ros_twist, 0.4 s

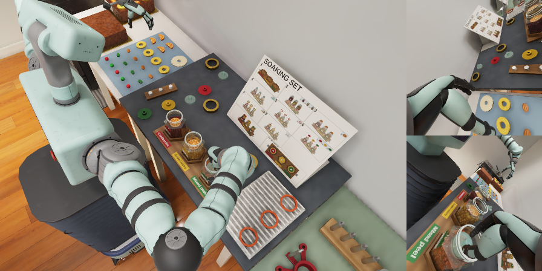R 346 -320 960, 0 0 -100, 18 98 0, 11, tips 13 23 104, 13 55 105, 6 38 53. L 458 366 1053, 0 0 -100, -76 65 0, 75, tips 12 5 104, 18 -83 105, 3 -83 105. Base. Camera 76 -599 1745, 33 42 -84, 81 -59 2

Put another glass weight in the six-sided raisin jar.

right_twist: {linear: {x: 0.029, y: 0.072, z: 0.080}, angular: {x: 0.00, y: 0.00, z: 0.00}}
right_gripper: {position: 0.014}
right_thumb: {thumb_x: 0.000, thumb_y: -0.003, thumb_z: 0.000}
right_index: {index_x: 0.000, index_y: 0.006, index_z: 0.000}
right_middle: {middle_x: 0.000, middle_y: 0.000, middle_z: 0.015}
left_twist: {linear: {x: 0.000, y: 0.000, z: 0.000}, angular: {x: 0.00, y: 0.00, z: 0.00}}
left_gripper: {position: 0.075}
left_thumb: {thumb_x: 0.000, thumb_y: 0.000, thumb_z: 0.000}
left_index: {index_x: 0.000, index_y: 0.000, index_z: 0.000}
left_middle: {middle_x: 0.000, middle_y: 0.000, middle_z: 0.000}
cmd_vel: {linear: {x: 0.000, y: 0.000}, angular: {z: 0.000}}
